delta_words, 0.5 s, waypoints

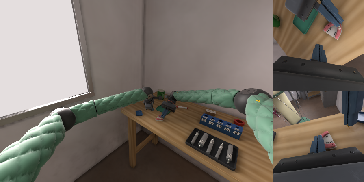R 207 523 728, -57 57 -59, -72 0 70, 2. L 126 490 775, 27 88 39, -24 46 -86, 1. Camera 559, 0 39 92, 100 0 0

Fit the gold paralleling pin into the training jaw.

R down 2 tipaway 0 close 2 L right 46 down 16 near 12 tipnear 19 ccw 7 tipright 23 close 1
